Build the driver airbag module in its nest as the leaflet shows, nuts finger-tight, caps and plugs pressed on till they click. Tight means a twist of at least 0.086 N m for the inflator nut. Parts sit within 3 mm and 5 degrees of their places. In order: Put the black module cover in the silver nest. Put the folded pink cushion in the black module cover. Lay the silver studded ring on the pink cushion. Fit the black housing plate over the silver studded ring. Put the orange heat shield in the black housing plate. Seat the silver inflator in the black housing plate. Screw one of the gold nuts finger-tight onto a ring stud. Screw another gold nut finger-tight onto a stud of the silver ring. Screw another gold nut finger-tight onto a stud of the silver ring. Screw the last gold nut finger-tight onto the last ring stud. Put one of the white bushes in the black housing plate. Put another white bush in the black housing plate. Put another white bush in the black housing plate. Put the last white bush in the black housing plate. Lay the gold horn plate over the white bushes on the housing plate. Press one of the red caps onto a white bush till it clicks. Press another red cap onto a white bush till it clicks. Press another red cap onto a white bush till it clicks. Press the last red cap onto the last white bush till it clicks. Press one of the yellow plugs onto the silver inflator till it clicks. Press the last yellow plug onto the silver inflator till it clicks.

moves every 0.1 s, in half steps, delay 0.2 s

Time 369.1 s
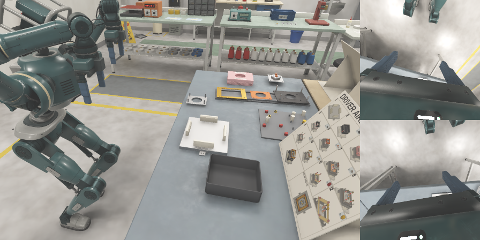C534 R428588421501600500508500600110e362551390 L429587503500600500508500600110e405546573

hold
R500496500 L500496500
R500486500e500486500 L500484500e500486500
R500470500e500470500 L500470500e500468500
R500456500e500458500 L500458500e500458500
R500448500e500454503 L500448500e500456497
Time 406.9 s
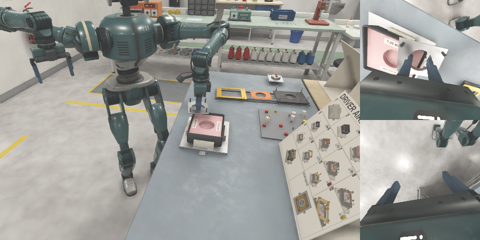C534 R374594465500600500579500562110e313547509 L520629466499600498503502600036e547563536

B505507492
B505507492
B505508491
B506509491
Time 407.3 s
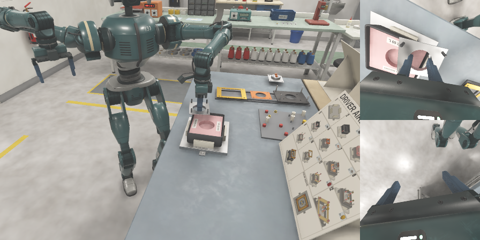C534 R375594466500600500580500560110e315547510 L521630464498600498505502600036e549563534

B506509490
B506508490
B506508491
B506508492
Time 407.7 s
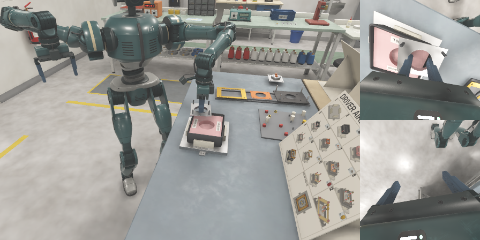C534 R377594467500600500581500558110e318547513 L522630461498600498508502600036e553563530

B505508492
B504506493
B503505494
B503504495
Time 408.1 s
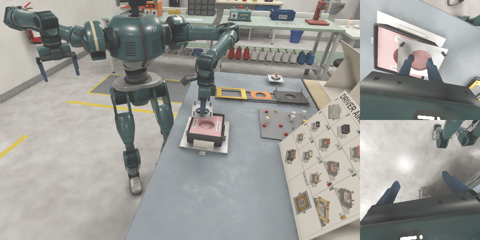C534 R378594468500600500583500556110e320547515 L524630458498600498510502599036e556563527

B502503497
hold
B500501499
B501501498
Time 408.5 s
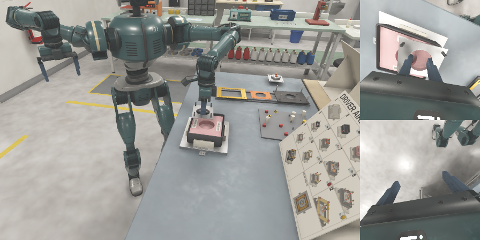C534 R379594468500600500583500555110e322547517 L524630456498600498511502599036e557563525

B502503497
B503504496
B504506494
B505506493
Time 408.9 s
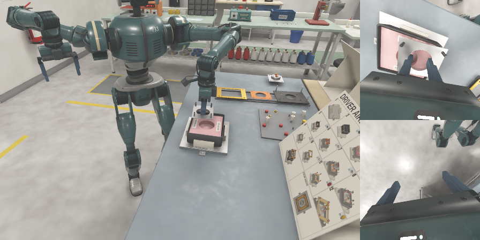C534 R379594468500600500584500555110e322547517 L524629456498600498512502599036e558563524

B505507492
B505508491
B505509490
B506509490
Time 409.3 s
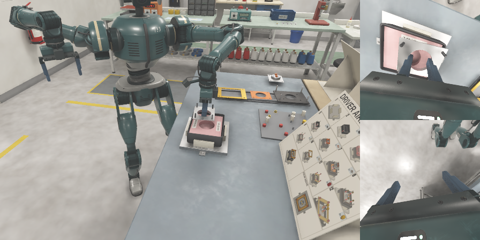C534 R380594469500600500585500553110e324547519 L525630453498600498514502599036e560563521

B506509491
B506508491
B506508491
B505507492
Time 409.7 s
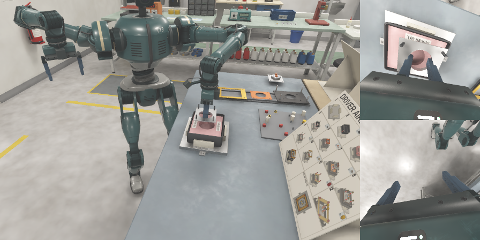C534 R382594470500600500586500551110e328547521 L527630450498600498517502599036e563563517

B505507493
B504506494
B503505495
B502503496
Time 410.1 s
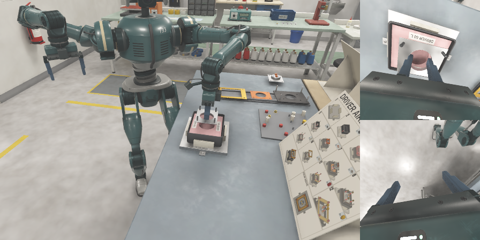C534 R384594470500600500587500549110e330547523 L528629448498600498519502598036e566563513

hold
B501501499
B502503497
B503504495
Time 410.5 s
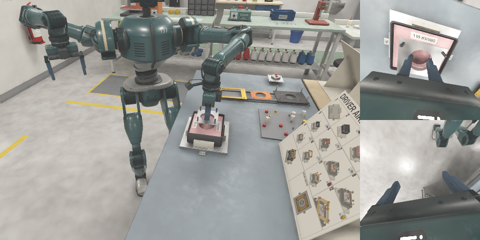C534 R384594471500600500588500548110e332547524 L528629447498600498520502598036e567563511

hold
hold
hold
hold
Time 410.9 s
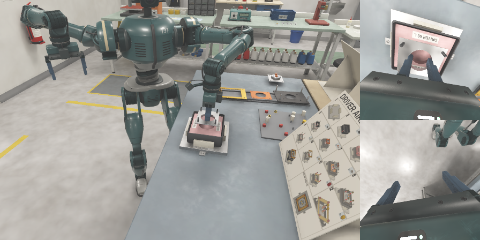C534 R385594471500600500588500547110e333547525 L528630445498600498521502598036e568563510

hold
L502494504
L504492505
L502500504
L500510500
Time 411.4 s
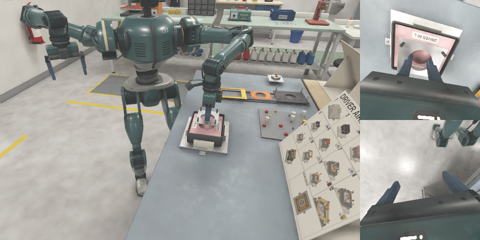C534 R384594471500600500588500547110e333547525 L528629446498600499521502598036e568563510

L500510500
L500504500
hold
hold
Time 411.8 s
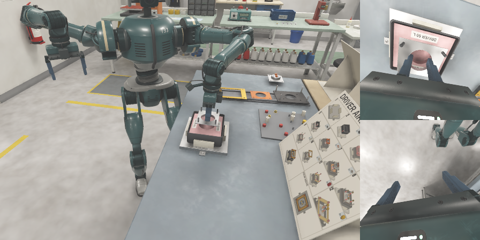C534 R384594471500600500588500547110e333547525 L529630446498600498521502598036e568563510

hold
L499512502503498500500
L496526502506498499500
L496534502
L498528499
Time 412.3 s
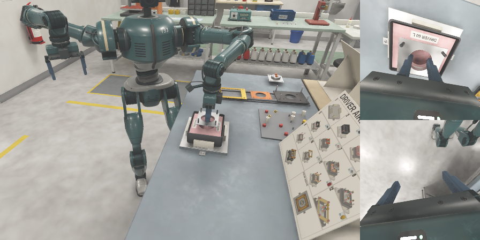C534 R384594471500600500588500547110e333547525 L528632446498600500520501598036e568564510

L500520500502500501500
L500514500
L498506499500500500500
L500502500
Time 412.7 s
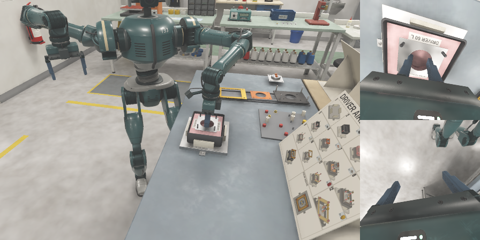C534 R384594471500600500588500547110e333547525 L528638446498600502520499598036e567567509

hold
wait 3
L500500503
hold
hold
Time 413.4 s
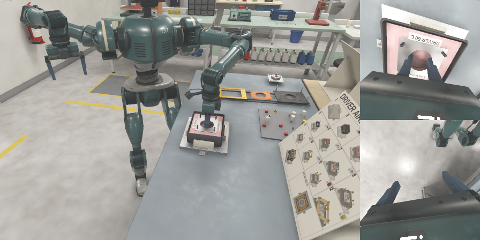C534 R384594471500600500588500547110e333547525 L528638446499600501520499598036e567567509

hold
L500502500502500501490
hold
L499500502
hold
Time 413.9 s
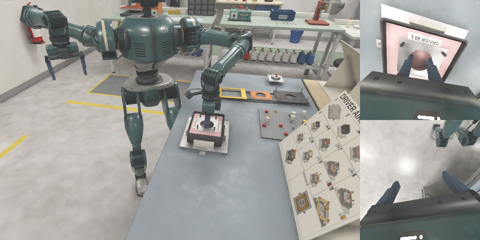C534 R384594471500600500588500547110e333547525 L528639447498600501520499598032e567567509

hold
hold
L501482498
L502462501
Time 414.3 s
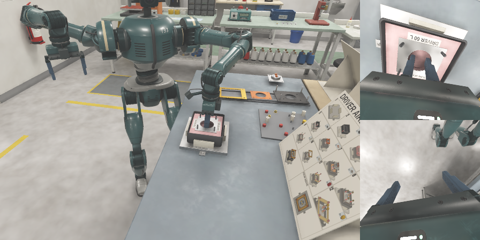C534 R384594471500600500588500547110e333547525 L528639447498600502520499598026e567567509

L507440505498496499500
L518434513500492500500
L540450526500484500500
L563474542500476500500
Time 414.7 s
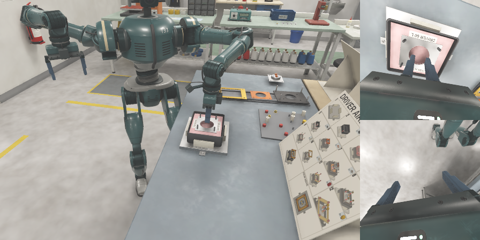C534 R384594471500600500588500547110e333547525 L529630447498600501518499598026e568564510

L586494558501468498500e554490572
L601502566501462498500
L606506572501460498500
L609506574500460500500
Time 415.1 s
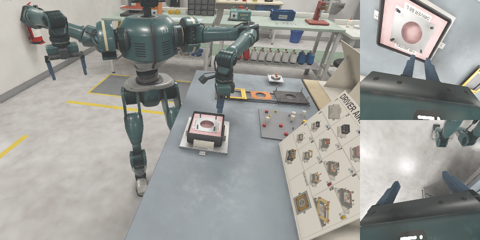C534 R384594471500600500588500547110e333547525 L543625457499600501499499600026e577561521

L610506572500458500500
L607504570502458501500
L608504573503458500500e523510592
L608504573501460498500
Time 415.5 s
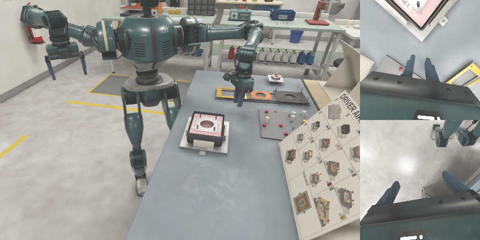C534 R384594471500600500588500547110e333547525 L566626472498600500470499595026e587563541

L608506573501460498500
L609506571501458498500
L607506570501458498500
L606504572501460498500
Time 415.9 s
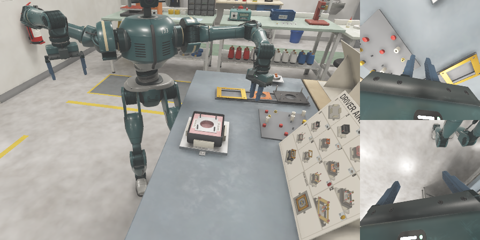C534 R384594471500600500588500547110e333547525 L589627487498600500443499582026e591566560

L608506573501460498500
L608506573500458500500
L606506572500460500500
L608504573501460498500
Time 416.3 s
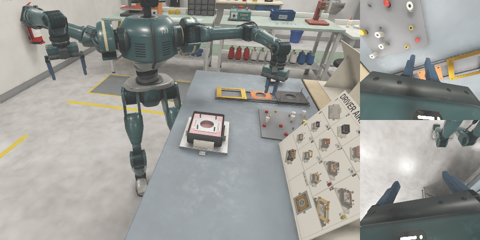C534 R384594471500600500588500547110e333547525 L611628502499600500421499562026e591571574

L606504572501460498500
L607506570501458498500
L597508563501462498500
L583510553498468499500e501494481
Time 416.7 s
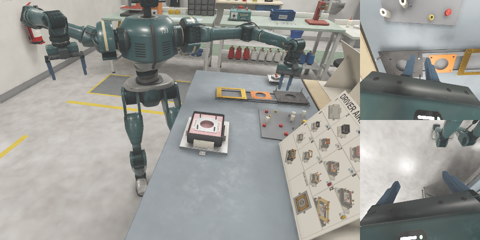C534 R384594471500600500588500547110e333547525 L630629516499600500408499540026e591573579

L562528541498476499500e502494480
L545544527500484497500
L522546513501492498500
L508534503
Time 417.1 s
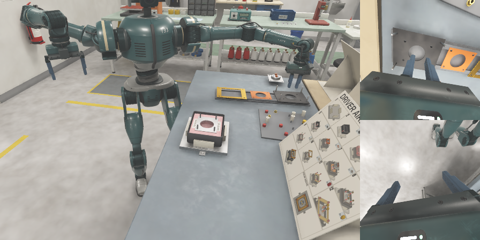C534 R384594471500600500588500547110e333547525 L649633528499600500401499515026e591572576

L501518498
hold
hold
hold
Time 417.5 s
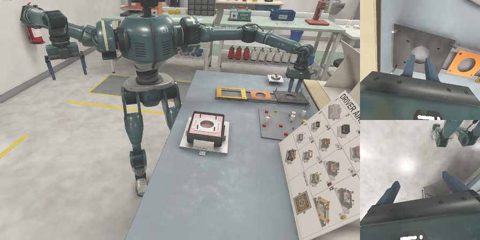C534 R384594471500600500588500547110e333547525 L651639529500600500401500513026e591573574

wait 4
L498500499
hold
hold
hold
L499510502
L498520503500502500500
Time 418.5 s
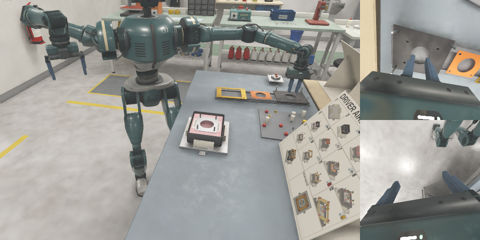C534 R384594471500600500588500547110e333547525 L651639529500600500401500513026e591573574

L498530506
L499532504
L499528502
L500520500
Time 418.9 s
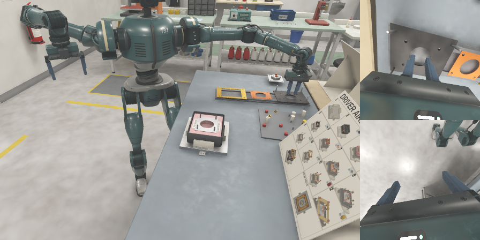C534 R384594471500600500588500547110e333547525 L650643530500600500401500514026e591573574

L500510500
hold
hold
hold
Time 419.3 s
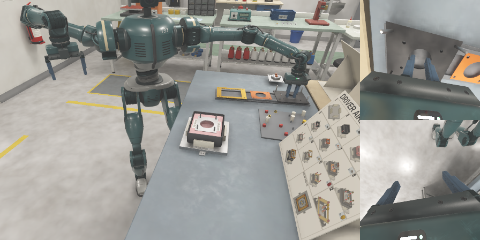C534 R384594471500600500588500547110e333547525 L650647530500600500401500514026e591574573

hold
L500500500500500500515
hold
hold
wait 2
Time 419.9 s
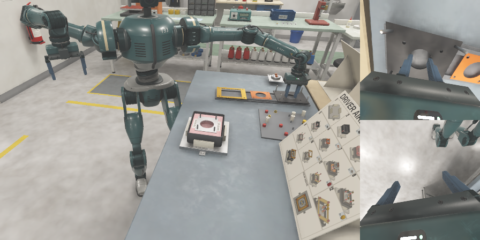C534 R384594471500600500588500547110e333547525 L650647530500600500401500514038e591574573

hold
L498482499
L495462497500498500500
L478448487500492500500
L454448475500484500500
L428460460500474500500
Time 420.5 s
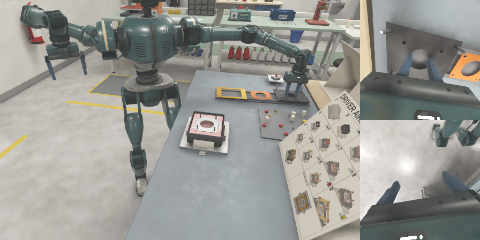C534 R385594471500600500588500547110e333547525 L650644530500600500401500514038e591574574

L408476450500466500500
L395484441500462500500
L387484438500460500500
L382484435499458502500
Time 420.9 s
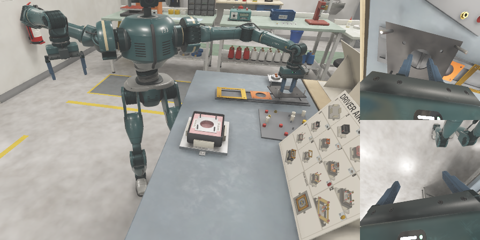C534 R384594471500600500588500547110e333547525 L636636522500600500400500497038e590574581

L381484433499456502500
L381484433500456503500
Re501500498 L382484435500458503500e507482459
L382484435499458502500
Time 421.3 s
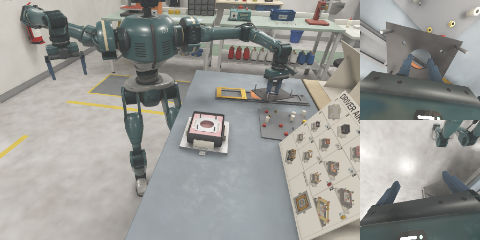C534 R384594471500600500588500547110e333547525 L613632509501600499406501467038e590573581

L383482433499458502500
L382486435500458503500
L384486436499458502500
L382484435499458502500e493470412
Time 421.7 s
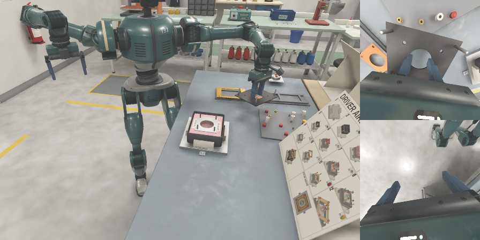C534 R384594471500600500588500547110e333547525 L588629495501600499420500440038e592570571

L383484437499458502500e484466404
L384482436500458500500e476464398
L384484436500458500500
L387484435499458502500
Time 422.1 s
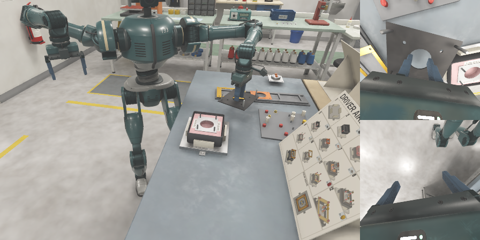C534 R384594471500600500588500547110e333547525 L564626482501600499441500419038e590564552

L394486443499462502500
L413492454499468502500
L434500466499476502500
L463514479499486502500
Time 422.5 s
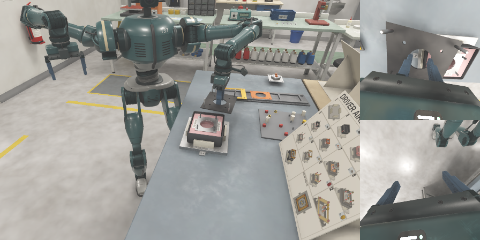C534 R384594471500600500588500547110e333547525 L541623469502600499467500406038e582558531

L485522490499494502500
L497518498
hold
L502500501500500500500
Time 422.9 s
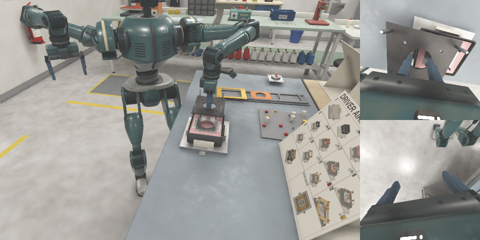C534 R384594471500600500588500547110e333547525 L531625464501600499479499402038e577559522

hold
hold
hold
L496500485
